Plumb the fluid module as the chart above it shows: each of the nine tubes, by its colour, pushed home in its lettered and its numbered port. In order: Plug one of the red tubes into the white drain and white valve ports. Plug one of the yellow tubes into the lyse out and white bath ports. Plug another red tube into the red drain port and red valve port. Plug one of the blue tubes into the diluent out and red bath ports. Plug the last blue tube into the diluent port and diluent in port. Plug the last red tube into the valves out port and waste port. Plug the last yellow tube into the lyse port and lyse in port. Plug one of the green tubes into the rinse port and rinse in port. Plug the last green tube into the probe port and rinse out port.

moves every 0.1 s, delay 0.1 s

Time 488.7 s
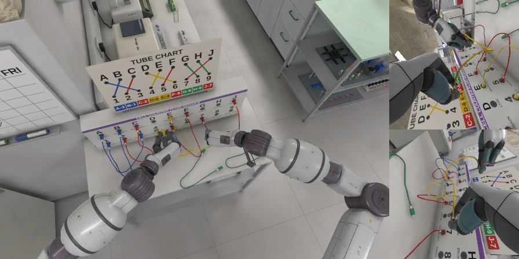C564 R522738364481571568402483490001t521542653i524570655m509556579e657715284 L467713350476539589404505472000t521457653i524429655m509444578e377702213

R498515519523489496500 L478551513491500498500e497509498
R497528518519491497500e500508500 L482548513492500498500e499512502
R493542515514493498500e497519503 L486543512494500498500e499511505
R482547508508496499500 L491530511
R470545502503498500500 L495522510
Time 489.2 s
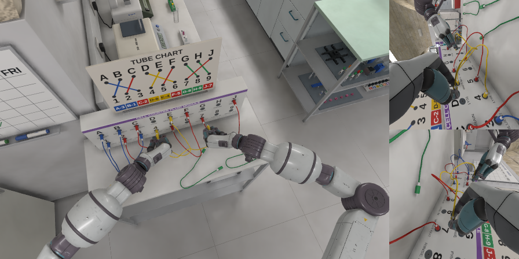C564 R518753373474551582404494472001t521542653i524570655m509556579e656724285 L458737356478550584404505471000t521457653i524429655m509444578e377707214

R456529498 L496508511
R450520497 L495505511
R458510506i503484494 L494501517
R472505516 L493501523
R488501515 L496500518
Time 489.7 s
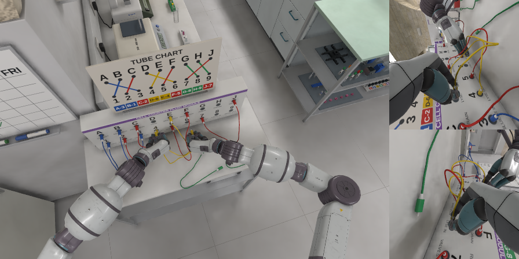C564 R498763376473550582404494472001t521542653i525570655m509556579e640732295 L455739364478550584404505471000t521457653i524429655m509444578e379707219

R496500506
hold
hold
hold
hold
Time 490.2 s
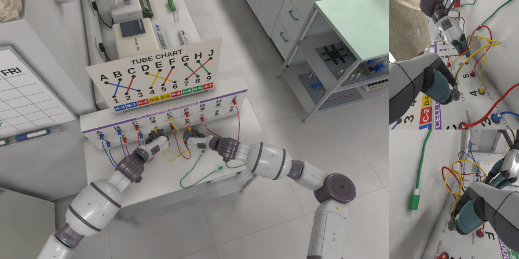C564 R497763377473550582404494472001t521542653i525570655m509556579e638732296 L455739365478550584404505471000t521457653i524429655m509444578e380707220

R500501502 L500501501
hold
hold
hold
hold
R498502507503500501500t502517495i503483494e497501501 L497501508t503484495i503517494
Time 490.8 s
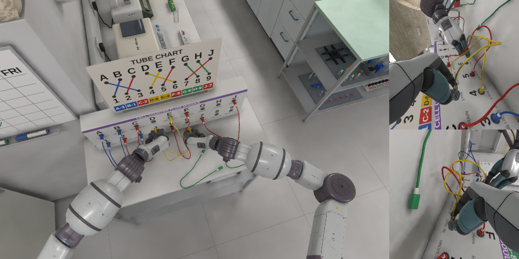C564 R497763378473550582404494472001t521542653i525570655m509556579e638732296 L455739366478550584404505471000t521457653i524429655m509444578e380707220

R495504513505500501500t502518494i503482493 L495502516t503482494i503518493
R495504515504500501500 L494502518i503519493
R496503513t502518494i502481493 L495503514
R499500510 L496500509
R499499506 L498499505
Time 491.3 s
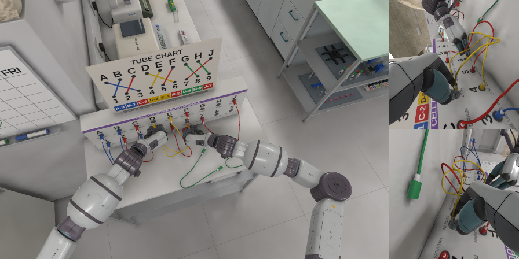C564 R495764384472545585404494472000t521542653i525570655m509556579e635733297 L453740372478550584404505471000t522457653i524429655m509444578e382707223

R497499503 L500500504
R496500503 L501501504e502498504
R497501504 L500501504e503496503
R499501504 L498501503
hold
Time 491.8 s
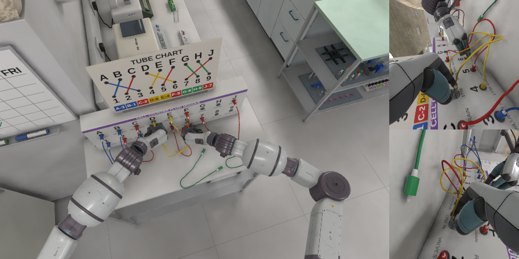C564 R494764385472545585404494472000t521542653i525569655m509556579e634733298 L453740374478550584404505471000t522457653i524429655m509444578e383705225

hold
hold
hold
hold
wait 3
R499501505t503520494i503480492 L497501505t502481494
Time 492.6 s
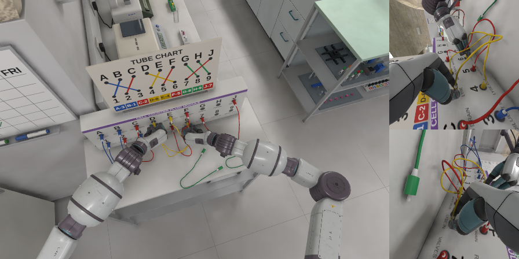C564 R494764385472545585404494472000t521542653i525569655m509556579e634732298 L453740374478550584404505471000t522457653i524429655m509444578e383706225

R499502507 L497502506i503520492
R499502508 L496502507
R499503508 L495503508
L496503508
R498503508
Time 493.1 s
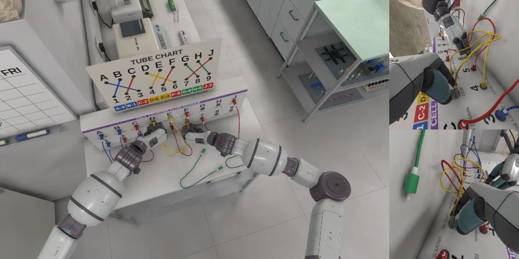C564 R495764386472545585404494471000t522542653i526569655m509556579e634732298 L452740375478550584404505472000t522457653i524430654m509444578e384706226

hold
L496503506
R499503507
hold
hold
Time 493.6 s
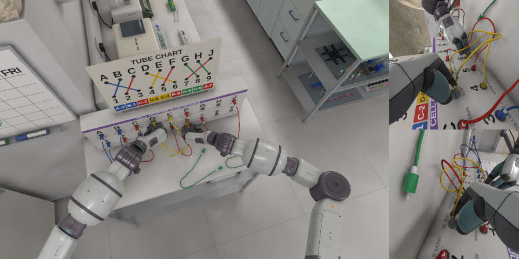C564 R494764386472545585404494471000t522542653i526569655m509556579e633732298 L452740375478550584404505472000t522457653i524430654m509444578e384706226

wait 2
R499502505 L498502504t501487496i502512496
R500501503t501513496i500488495m500499504 L499501503t500497499i500503499
R500501502t500503499i498500498m500500507 L499501502t500501500i500499500
R500501501t500497501i498507500m500499512 L500501501501500500500
R500502498503500501500i499507500m500499511 L501501496505500501500
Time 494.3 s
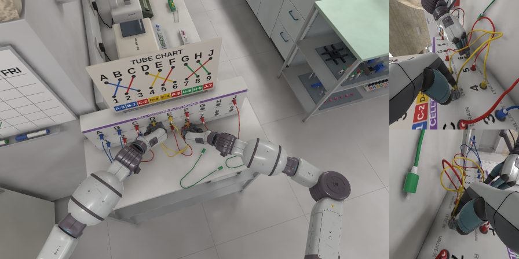C564 R495764386472545585404494472002t521541653i524573654m509555586e634732298 L452740375478549584404505471003t522459653i524428655m509444578e383706225

R501503493507501502500t500497501i499506501m500500508 L503502491509500503500t500501500i500499500
R503505490508501503500t500499500i499503500m500500505 L504504487511500503500t500502500i499498500
R504503491508501503500i500501500 L504503487511500503500
R503502495506500502500i500499500 L502502492507499502500
Li500498500m500500502
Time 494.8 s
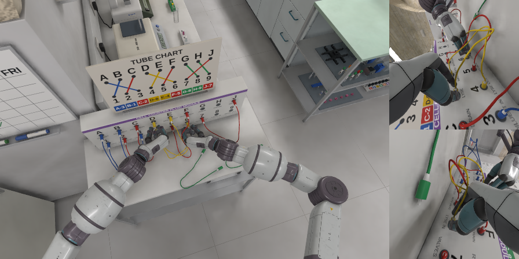C564 R496765383471535589404494472007t521539653i523578655m509554595e637744294 L454741370475535590404505472006t522461653i524426655m509444578e379719221

Rm499501500 L500500500501500500500i500498500m500501509
R500500500 Li500498500m500501506
Rm499501499 Lm500503506
Rm500500499 Lm500500507
Rm500500498 Li500499500
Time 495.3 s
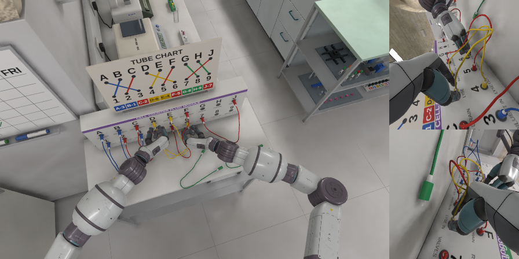C564 R496765383471534590404494472007t521539653i523577655m508555595e637745294 L454741370475534591404506472006t522461653i524424655m509447586e379720220

R500500499 L500500500
Lm500499502
hold
Rm501500500 Lm500500501
hold
Rm501499500
Lt500499500
Rt500504500i500496500 Lt500496500i500502500
R499500500t500505500i501495500m499500500 L500501499t500494500i500504500
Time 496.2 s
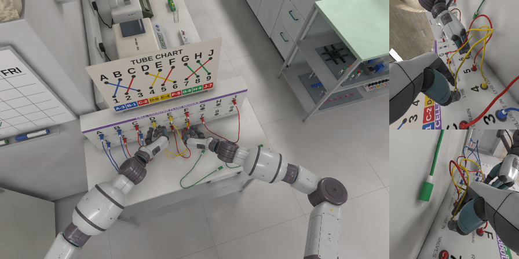C564 R496765382471534590404494472006t521539653i523577655m509554593e638745294 L454741370475534591404506472006t522461653i524423655m509446593e379720220

Rt500505500i501494500 L500502499
Rt500505500i501494500 Lt499495500i500504500
Rt500505500i501495500 Lt500495500i501504500
Rt500505500i501494500 L500500501t500495500i501504500
R500500501t500503499i500496499 Lt500500499i500504500
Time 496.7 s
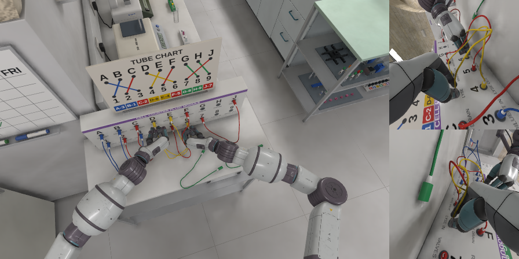C564 R496765382471534590404494472000t521545654i525570656m508554593e637745294 L454741370475534591404506472000t521454654i524428655m509446593e379720220

R500500502t500509497i501490497m500500497 L499499502t500497499i500502500
R499500504t501514496i502485495m500499496 L498499504t500492498i500506498m500500498
R499500506t501517496i502487496m500500496 L497498505t501488497i502509497m500501496
R500500508i502488496m500500496 L497498507t501488496i502510496
R500501510t501519495i502488496m501500496 L496499509m500500496
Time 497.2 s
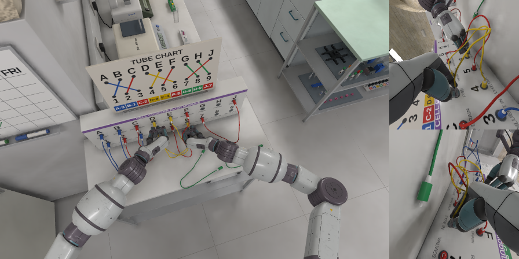C564 R496764382471534590404494471000t521544655i525564655m508554589e637744294 L453740370475534591404506472000t522452653i525430655m509446590e379719221

R499503511m501500496 L495501510m500500496
R498504511m500500496 Lt500491497i501509497m500500496
L496503509t499494499i500506499m500500496
Rm500500496
hold
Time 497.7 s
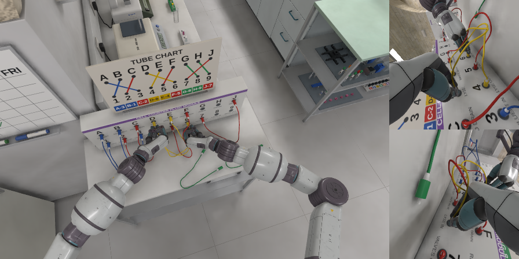C564 R496763383471534590404494471000t521546655i525566656m509554583e637744294 L453739371476534591404506472000t522451653i524429655m509446584e380718221

hold
Rm500501498 Lt500494498i501507498m500499501
R498505511 L495505510
R497506512 L495507511
R496507513 L494508513
R496508515 L494508514
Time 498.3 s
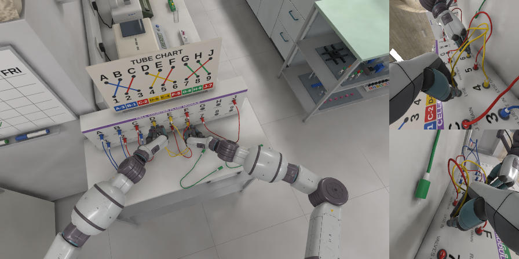C564 R496764383471534590404494471000t521545655i525566656m509555579e636744295 L453739371476534591404506472000t522451653i524429655m509445584e380718221

R497508516 L493507515
R497508517 L492508516
R498506515 L492507516
Rt501512497i502491497m500501501
Rm500500503 L494506514
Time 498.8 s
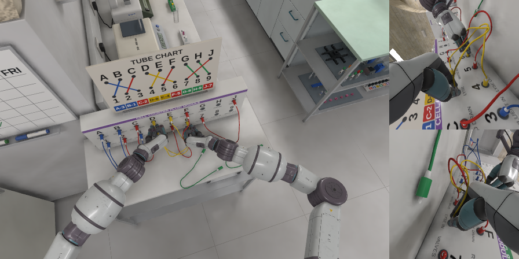C564 R495764384471534590404494471000t521546654i525567656m509555579e636744295 L453740372476534591404506472000t523452653i524430655m509445584e380718222

hold
Ri501489497m500499504
hold
R496506514 L492506513
R496505514 L492505513
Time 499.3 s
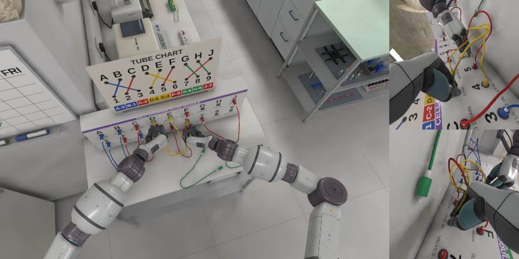C564 R495764384471534590404494472000t522547654i525568656m509554584e636744295 L453740372476534591404506472000t523452653i524430655m509445584e380718222

R498505514 L495505513
R500506515 L497505514e504498506
R499508515 L496508514e503500505
R497509514 L494509513e503500505
R497508514 L493508513
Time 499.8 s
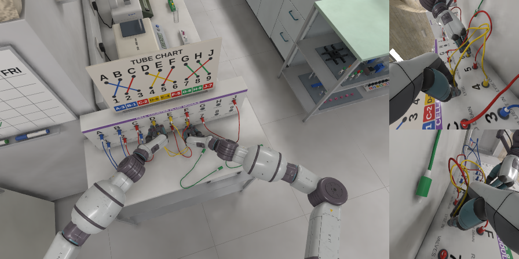C564 R495764384471533590404494471000t521547654i525568656m509554584e636744295 L453740372476534591404506472000t522452653i524430655m509445584e380718222

R497506514 L494506513
hold
hold
R498503510t500510497i501490497m500500501 L496503509m500500501
R498499506t500504498i500496498m500500503 L498501505t499498499i500502499m500501503
R499498502t500496499i499506500m500500507 L499500502t499506500i500496500m500501506
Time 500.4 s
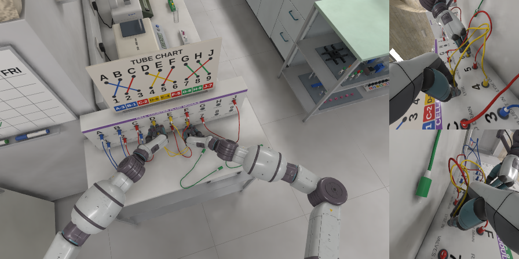C564 R495764384471534590404494472000t521546654i525568656m509554585e636744295 L453740372476534591404506472000t522452653i524430655m509445585e380717221

R502496499t500492499i499510499m500500508 L501497498t499509500i499492500m500500507
R511487495t499492499i499510499m500501507 L503485490t499510500i499492500m500500506
R521477493i499507499 L506473481i499494500m500500503
R533469495i500502500 L506468478t500502500i500498500
R537467497m500500499 L506475481
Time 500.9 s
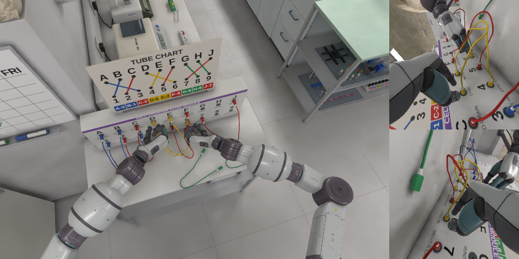C564 R503756382471533590404494472009t521538653i524579655m509555594e644737292 L454731366475534591404506472008t521462653i523421655m509446593e378714218

R529460498i500499500e523460490 L504487491i500501500
R517452494499501499500e515463493 L502497497
R510450485498506499500e509480495 L502504498499501500500
R509459476498513500500t500501500e506498496 L505506493498503500500
R510482470497520501500 L510509489498504500500
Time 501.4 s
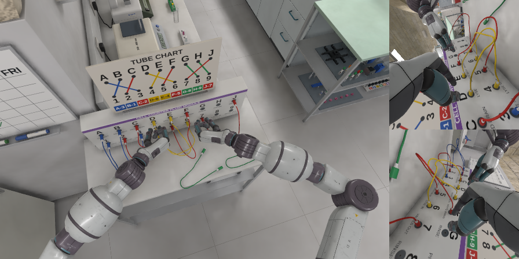C564 R512736377476535591403494477008t521538653i524578655m509555593e651725288 L456729363476535591404505473008t521462653i523422655m509446593e377712216

R510504468497526502500 L513512487497505500500
R509518466496529502500 L515515486496506499500
R508520466497530502500 L515514486496506499500
R508519465497531502500e468515517 L516515485496506499500
R508520465497531502500e460512520 L516514485496506499500e500489498
